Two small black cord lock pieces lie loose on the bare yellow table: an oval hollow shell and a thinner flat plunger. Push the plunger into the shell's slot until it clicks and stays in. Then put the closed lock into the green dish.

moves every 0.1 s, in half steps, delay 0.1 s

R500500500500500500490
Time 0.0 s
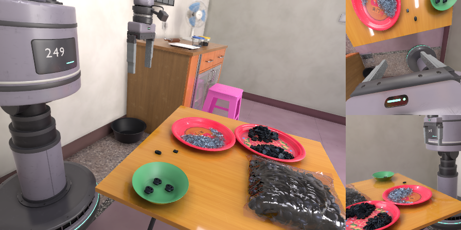C525 R478545433500600500465500406110e454401427

R502504496500504500500
R507510490500512500478
R517524480500524500500
R529536469500538500467
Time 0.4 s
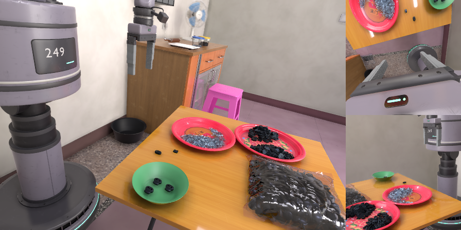C525 R480547431500600500456500410088e456403426

R537548460500550500500
R543554453500558500488
R545556450499562498500
R545556450499562498489
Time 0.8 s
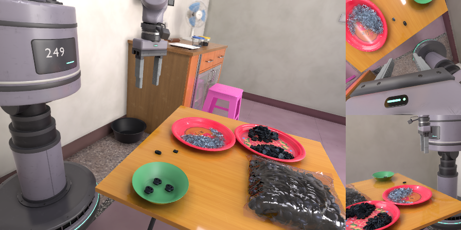C525 R489559421499600500423500436063e466415419

R545558450499562498500
R546558448499562498488
R545558450499562498500
R545558450498562497487
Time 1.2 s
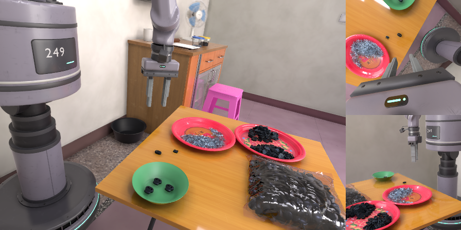C525 R499572409499600501402499479040e473429410

R546558448498562497500
R546558448499562498500
R545556450499552498500
R544554452499538498500
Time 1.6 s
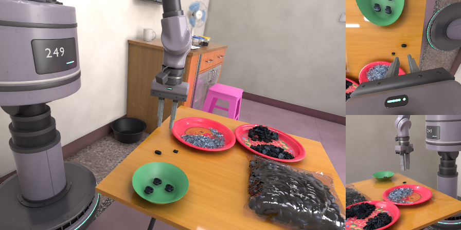C525 R508585398499600501403499523027e477444402

R541550455498524497500
R534542462498512497500
R525530474
R517520483
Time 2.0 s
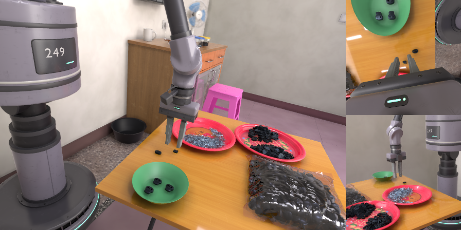C525 R515594390499600500406499534027e477456397

R510510490
hold
hold
hold
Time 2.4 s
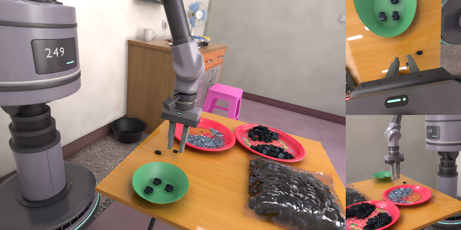C525 R517595389500600500406500534027e477458397

hold
R500506510500502500500
R499512523500504500500
R501522534500506500500
R501532539500506500500
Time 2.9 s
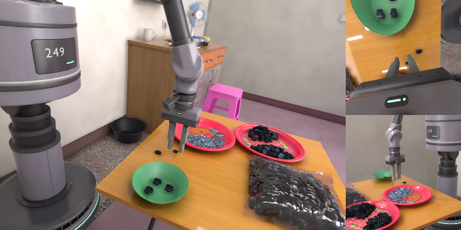C525 R517597391500600500406500535027e478459398

R500536527502504499500
R500534513502502499500
R500524503
R500516500
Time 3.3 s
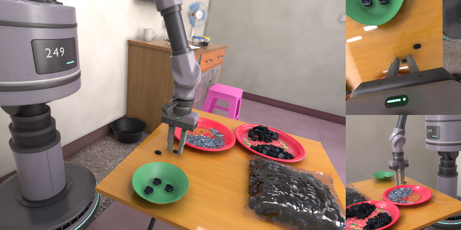C525 R517604397500600500408500539027e478466402

hold
R500504500
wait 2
R500502500
R500500500500500500472
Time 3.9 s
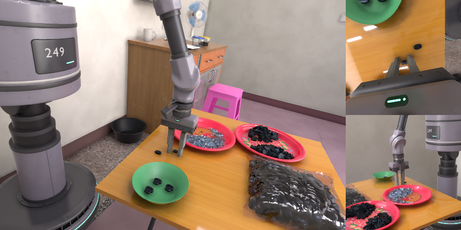C525 R517605397500600500408500539027e478468402

hold
hold
hold
hold
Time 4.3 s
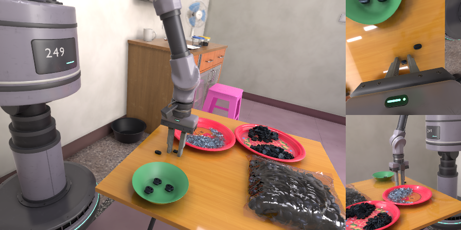C525 R517605397500600500408500539026e478468402

hold
hold
R498494501500494500500
R498486501500482500500
R497486502500462500500
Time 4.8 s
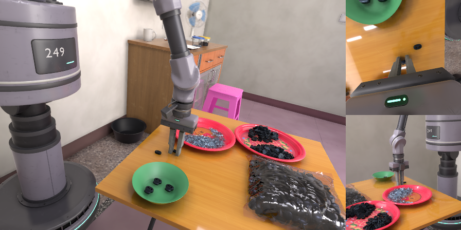C525 R517605397500600500407500537015e478467402

R492488503500440500500
R489492506500424500500
R492496506501414502500
R492498506501410502500
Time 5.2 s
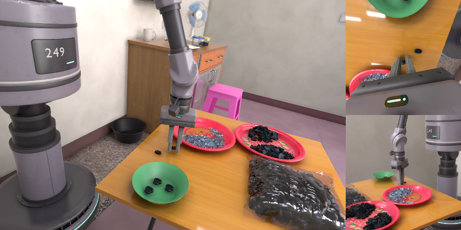C525 R515602398501600500400501495015e478463402

R491500504500408500500
R491500504500408500500
R491500504500410500500
R491500504500410500500
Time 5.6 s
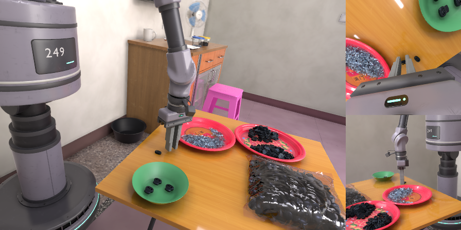C525 R513602399500600500427500432015e478462403

R489500506498408501500
R489500506498408501500
R492500506500408500500
R492500506500410500500
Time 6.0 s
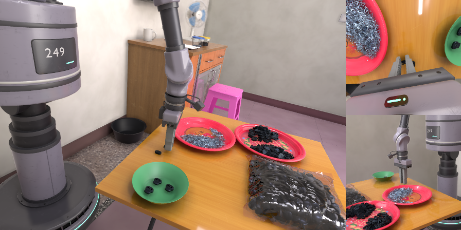C525 R511602400500600500488500401015e479461404

R492500506500412500500
R491500504500418500500
R492500503500424500500
R492500503500432500500
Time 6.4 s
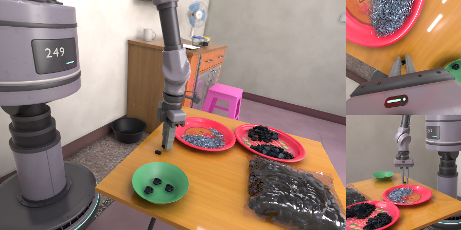C525 R509602401500600500558500419015e479460405

R492502503500440500500
R492502503500450500500
R492504503500458500500
R491506502500470500500
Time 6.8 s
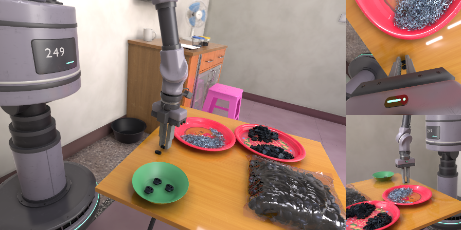C525 R508602402500600500585500447015e479460405

R490510500500480500500
R492510499500488500500
R494508499
R499504498
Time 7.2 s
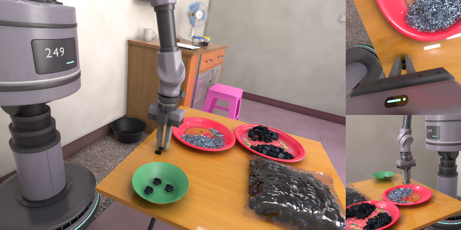C525 R506604402500600500593500463015e479461405

hold
hold
R500500500
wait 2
R498500494
R496500491
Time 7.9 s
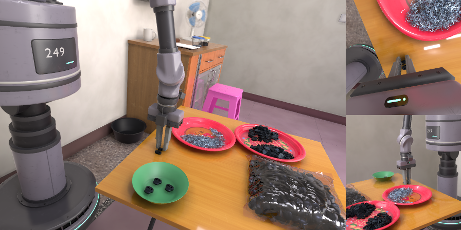C525 R505605402500600500593500463015e479462404

R496502488
R496502488
R494502489
R494502489
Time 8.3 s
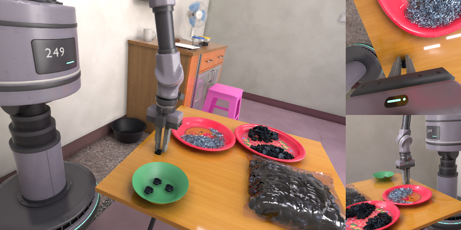C525 R505605400500600500593500463015e478462403

R496502491
hold
R499500498
hold
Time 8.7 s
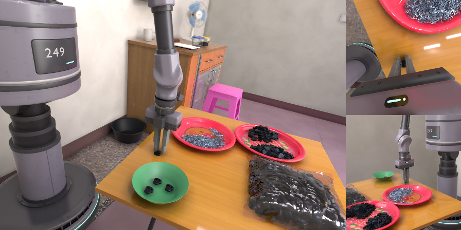C525 R504605398500600500593500463015e478461401

hold
hold
R500502500500500500525
hold
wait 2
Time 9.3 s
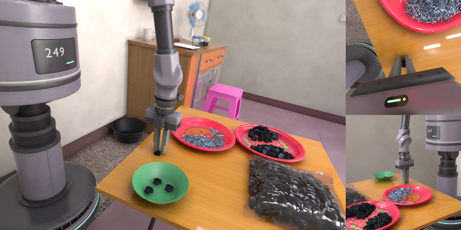C525 R504605398500600500593500463015e478461401

hold
R500500500
hold
hold
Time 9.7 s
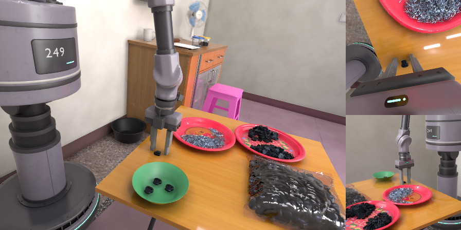C525 R504605398500600500593500463040e478462401

R499500498500506500500
R496498491500516500500
R495498486500536500500
R495498484500562500500
R495498486500582500500
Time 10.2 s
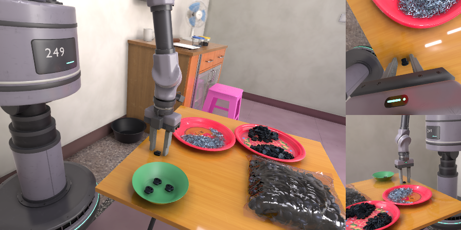C525 R503605396500600500583500444040e478461399

R497498492500592500500
R499500496500594500500
R499500498501596502500
R500500500501592502500
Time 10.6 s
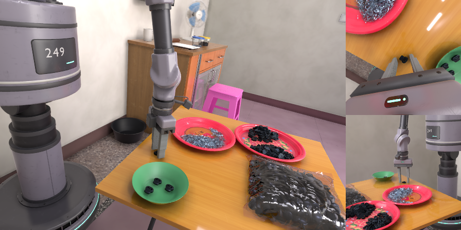C525 R502605394501600500537500407040e478461398

R500500500500586500500
R500502500500570500500
R500504500500546500500
R500504500500524500500
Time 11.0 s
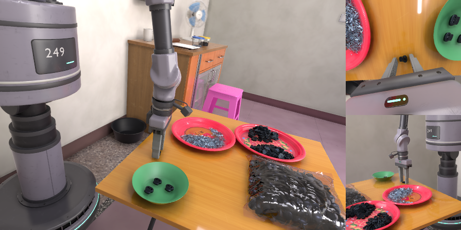C525 R502605394500600500474500403040e478461398

R501500502500510500500
hold
R500500500
hold
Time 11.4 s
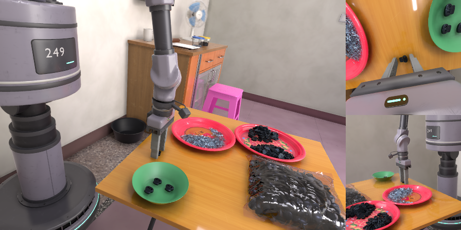C525 R502605394500600500463500407040e478461398

R500500500500498500475
hold
hold
hold
hold
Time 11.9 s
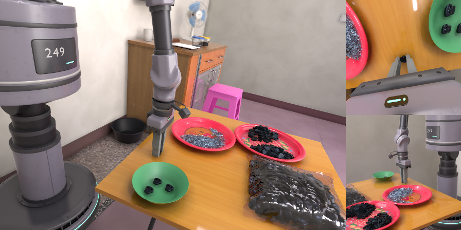C525 R502605394500600500463500407018e478461398

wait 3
R500488497
R502472489
R504460465500494500500
R505454439500486500500
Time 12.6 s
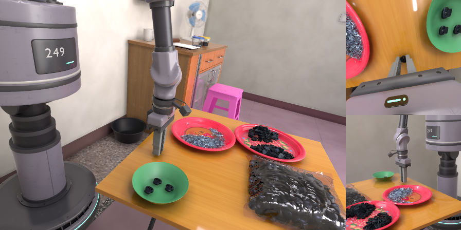C525 R502601392500600500464500407018e477456395

R506458421500478500500
R508468417498476501500
R507482435498480501500
R503490458498488501500
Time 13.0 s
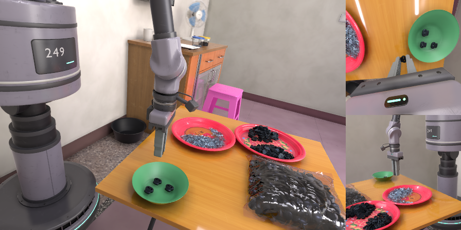C525 R504593376500600500479500402018e474451385

R503496480498494501500
R501498494
R500500500
hold
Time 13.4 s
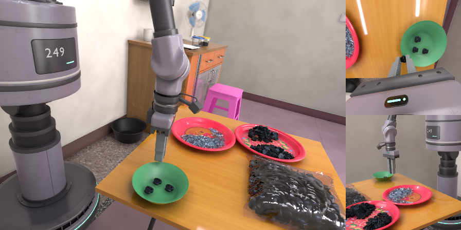C525 R504592372500600500484500401018e473451383

R500500500
R502500489500496500500
R502500476500488500500
R506498454500478500500
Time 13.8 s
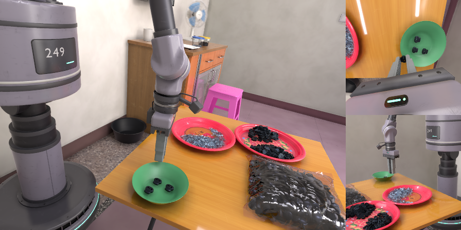C525 R504592371500600500485500401018e473451383

R506498434500470500500
R507502425500466500500
R508510427500466500500
R507528445500476500500
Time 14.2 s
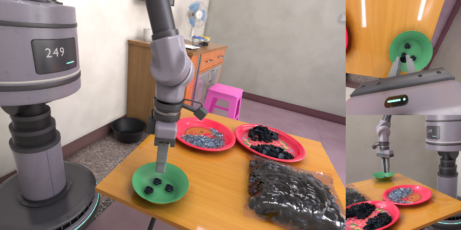C525 R506592356500600501509501400018e469457373

R504544465499488498500
R503546483497496500500
R502540496
R500528500
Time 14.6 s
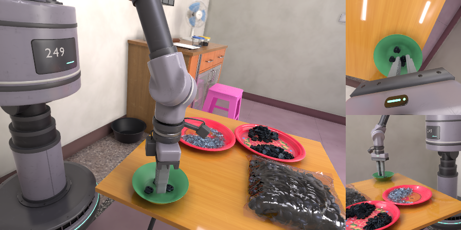C525 R506601349499600500518501402018e468468371

R500516500
R500508500
hold
hold
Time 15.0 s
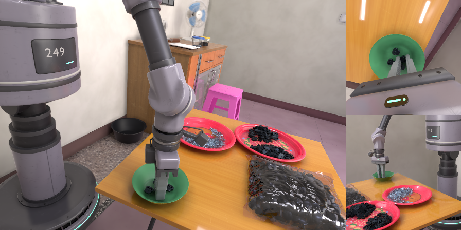C525 R506604349500600500518500402018e467470371

hold
R500500500500500500503
hold
R500494500
R501482502
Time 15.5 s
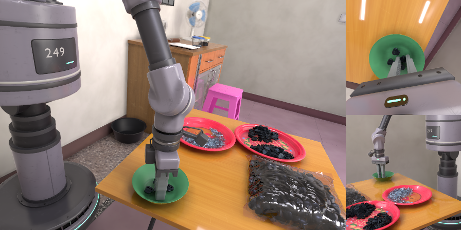C525 R506604349500600500518500402021e467469371

R500460500500500500523
R498434501
R491416504
R477410512
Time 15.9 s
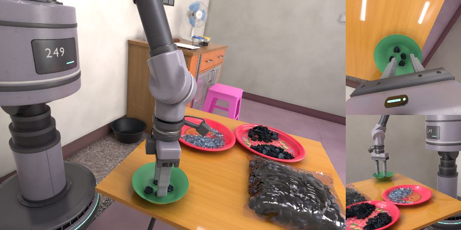C525 R506595349500600500518500402044e468460371

R472424516
R477450512
R488474507
R495490504
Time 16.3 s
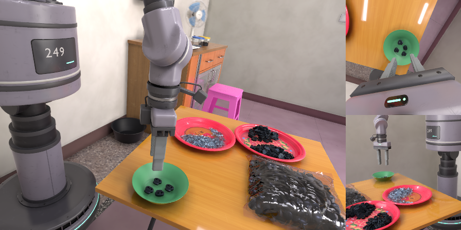C525 R501579352501600499518499402044e466442372

R498498501
hold
hold
hold
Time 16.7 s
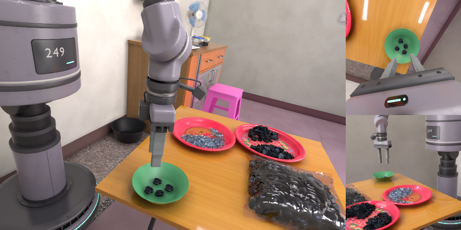C525 R501578352500600500518500402044e466441372

hold
hold
hold
hold
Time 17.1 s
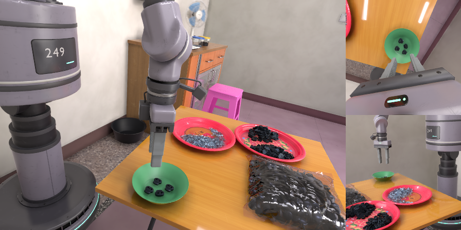C525 R501578352500600500518500402044e466441372

hold
hold
hold
hold
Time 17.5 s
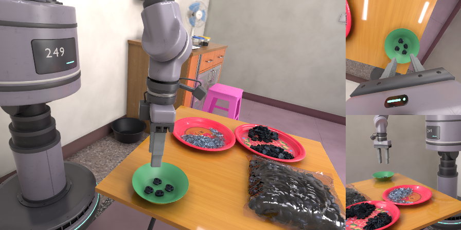C525 R501578352500600500518500402044e466441372

done
